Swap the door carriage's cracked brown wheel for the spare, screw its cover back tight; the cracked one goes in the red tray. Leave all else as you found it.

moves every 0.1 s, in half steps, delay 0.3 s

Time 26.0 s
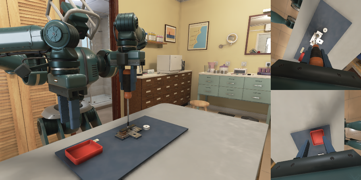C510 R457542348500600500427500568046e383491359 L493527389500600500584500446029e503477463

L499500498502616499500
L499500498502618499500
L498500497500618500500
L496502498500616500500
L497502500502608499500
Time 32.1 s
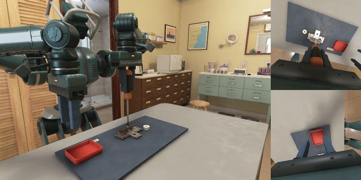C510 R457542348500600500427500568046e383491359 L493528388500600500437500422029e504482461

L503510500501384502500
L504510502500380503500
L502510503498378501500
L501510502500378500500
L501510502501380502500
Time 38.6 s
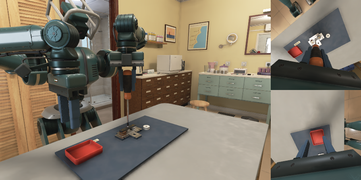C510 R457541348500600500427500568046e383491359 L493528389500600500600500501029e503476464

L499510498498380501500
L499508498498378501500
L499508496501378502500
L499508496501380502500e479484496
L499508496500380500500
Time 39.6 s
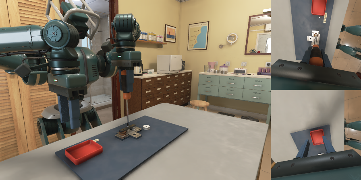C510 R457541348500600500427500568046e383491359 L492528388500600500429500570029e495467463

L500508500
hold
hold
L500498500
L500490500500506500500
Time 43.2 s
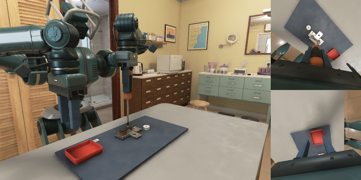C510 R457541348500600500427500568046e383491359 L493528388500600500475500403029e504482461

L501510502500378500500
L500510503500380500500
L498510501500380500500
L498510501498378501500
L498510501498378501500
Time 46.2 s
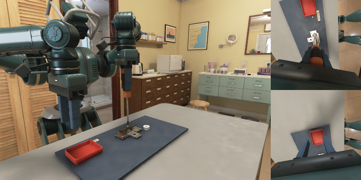C510 R457541348500600500427500568046e383491359 L492527389500600500473500596029e497469464

L504500502500616500500
L503500500500616500500
L503502500502616499500e506510498
L503502500502616499500
L503500498500616500500
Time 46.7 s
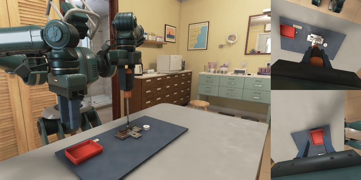C510 R457541348500600500427500568046e383491359 L493527389500600500574500567029e501473464

L503500498500616500500
L503500498502618499500
L500502497500618497500
L498502497500616500500
L500500497502616499500
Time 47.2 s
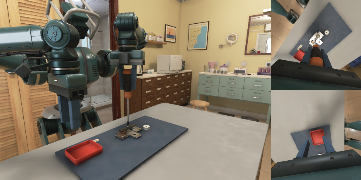C510 R457541348500600500427500568046e383491359 L493527389500600500597500475029e504477463

L500500497502616499500
L498500497502616499500
L496502498500616500500
L496502498500610500500e500504500
L500506500502568499500
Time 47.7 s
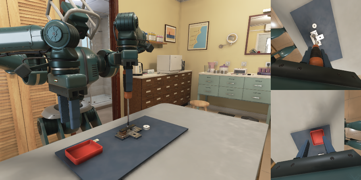C510 R457541348500600500427500568046e383491359 L493527388500600500510500401029e504481462

L500512500500516500500
L501512502500454500500
L503510500501404502500
L503510500501384502500
L501510502500380500500
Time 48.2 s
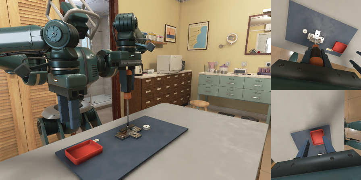C510 R457541348500600500427500568046e383491359 L493528388500600499441500419029e504482461

L502510503500380500500
L502510503498380501500
L501510502498378501500e499486506
L500510503500378500500e497484505
L498510501500380500500e495486504
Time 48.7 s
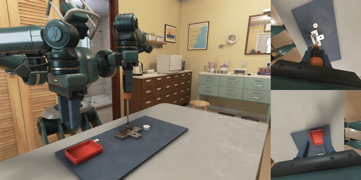C510 R457541348500600500427500568046e383491359 L493528388500600500527500404029e504480462

L498510501500380500500e495488504
L498510501498378501500e496488501
L498510501498378501500e494486502
L499510498501380502500e488486501
L499510498501380502500
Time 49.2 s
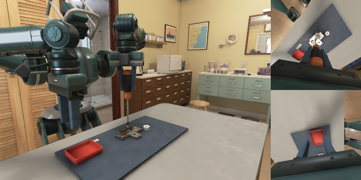C510 R457541348500600500427500568046e383491359 L493528389500600500600500493029e503476463

L499510498500378500500
L498510497500378500500
L498508497500380500500
L498508497500380500500
L500508497498380501500
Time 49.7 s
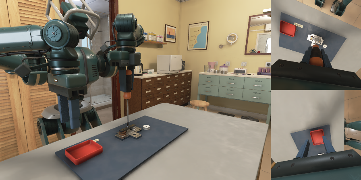C510 R457541348500600500427500568046e383491359 L492528389500600500549500587029e501472464

L500508497498380501500
L501508494500378503500
L501508494501386502500
L500508497500430500500e485490497
L500508500500474500500e493492501
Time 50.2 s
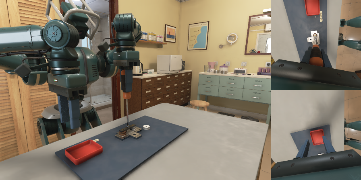C510 R457541348500600500427500568046e383491359 L492528389500600499443501582029e497468464

hold
L500508500500498500500
hold
hold
L502498499
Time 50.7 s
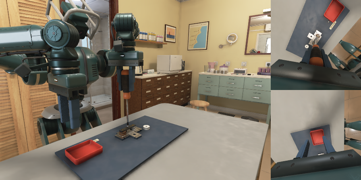C510 R457541348500600500427500568046e383491359 L492528388500600500409500541029e494466463

L500490500500508500500
L498490501500548500500
L500494503502592499500
L500500503502612499500
L501500502502614499500
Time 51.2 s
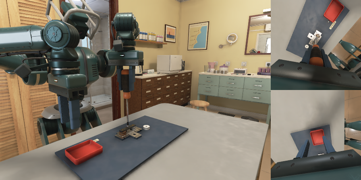C510 R457542348500600500427500568046e383491359 L492527388500600500410500543029e493466463

L501502504502616499500
L502500503500616500500
L502500503500616500500
L501500502502616499500
L501502502502616499500
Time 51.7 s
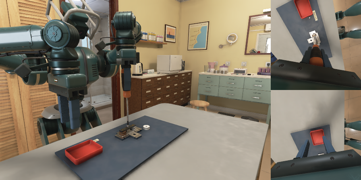C510 R457541348500600500427500568046e383491359 L492526389500600500487500599029e498469463

L503502500500616500500
L506502501500616500500e508510501
L504500499499616498500
L502500499500616497500
L502502499502616499500
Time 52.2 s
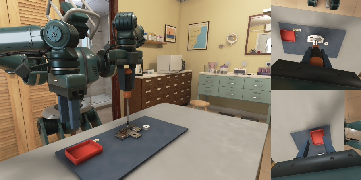C510 R457541348500600500427500568046e383491359 L492527389500600500583500556029e502474464

L503500498502616499500
L503500498500616500500
L500500497502616499500
L500502497502616499500
L498502497502616499500
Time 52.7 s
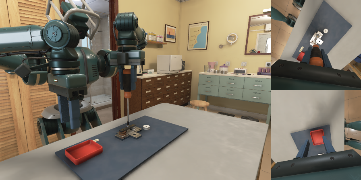C510 R457541348500600500427500568046e383491359 L493527389500600500588500452029e504478463

L498500497500616500500
L498500497500616500500
L499502498502608499500
L497508500502568499500
L500512500500516500500
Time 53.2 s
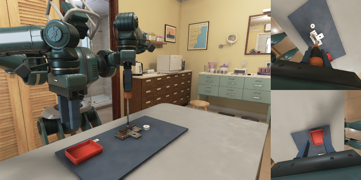C510 R457541348500600500427500568046e383491359 L493527388500600500496500400029e504482462

L501512502500454500500e501496504
L503510500500406500500e498490504
L501510502501384502500e499492506
L502510503501380502500e501492507
L502510503498380501500
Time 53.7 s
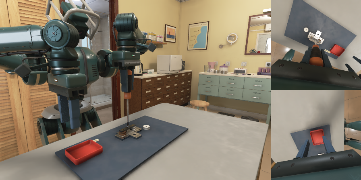C510 R457541348500600500427500568046e383491359 L493528388500600499461500408029e504482461

L501510502500378500500
L501510502500378500500
L500510503500380500500
L500510503500380500500
L498510501500378500500
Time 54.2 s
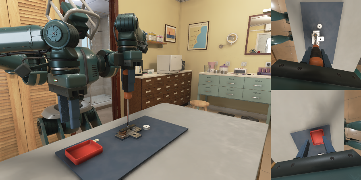C510 R457541348500600500427500568046e383491359 L493528389500600500564500423029e504479463

L498510501500378500500e492482503
L498510501500380500500e490480503
L497510500500380500500
L499510498500378500500
L499510498500378500500
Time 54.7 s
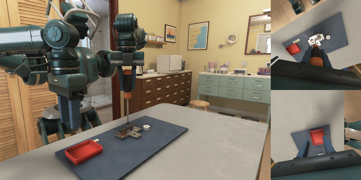C510 R457541348500600500427500568046e383491359 L493528389500600500597500525029e503476464

L498510497500380500500
L498508497500380500500
L499508496500378503500
L500508497500378503500e483484498
L500508497498380501500e479482496
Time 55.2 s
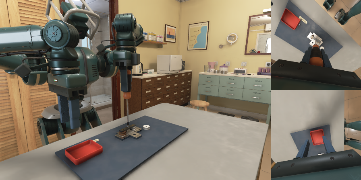C510 R457541348500600500427500568046e383491359 L492528389500600500520500598029e500471464

L499508496500380500500e479486496
L501508494498388501500e482490496
L500508497498428501500e490494497
Le497498500
hold
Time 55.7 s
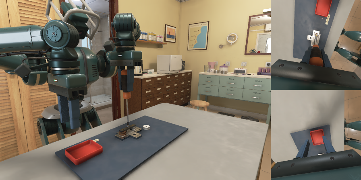C510 R457541348500600500427500568046e383491359 L492528388500600500420500560029e495467463

hold
R502500499500500500483 L500502500
L500494500
R500500500 L500482500
R500500503 L501472502
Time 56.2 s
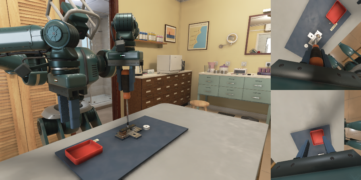C510 R457541348500600500427500568046e383491359 L492528388500600500406500533029e493466463

R509504511 L509472511
R521508524e520492502 L521474524
R539512543 L541480542
R555514561 L557484560
R568518574 L571488577
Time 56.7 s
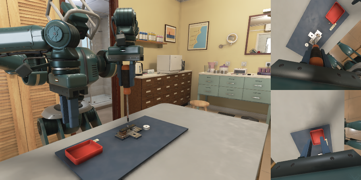C510 R457541348500600500427500568029e384491359 L492524388500600500406500533029e493464464

R574520582 L580490589
R577520585 L585494596
R575520583 L588496596
R571520577e577500533 L587498594
R560518567 L584500591
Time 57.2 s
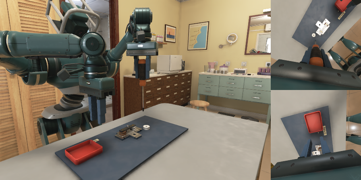C510 R471545363500600500427500568029e399491362 L507519404500600499406500533029e505458482

R543512548 L574500582
R528506532 L560500570e529518559
R514504514 L543500548e522520541
L529500531
L514500514502500499500
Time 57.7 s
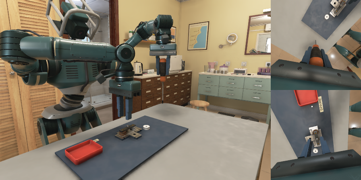C510 R491551385500600500427500568029e418492370 L532519431500600499406500533029e516458505

hold
hold
R500508503
R500518503
R500528503
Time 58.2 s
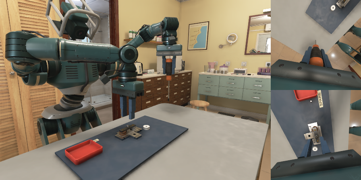C510 R493551386500600500427500568029e420492371 L539519439500600500406500533029e520461512

R500534503
R498536501
R499530498
R500520500
R500512500
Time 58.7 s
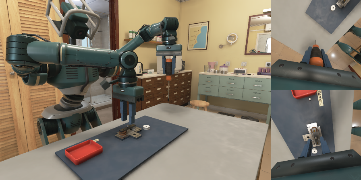C510 R493557387500600500427500568029e420495371 L539519439500600500406500533029e520461512

hold
hold
hold
R500500500500500500472
hold
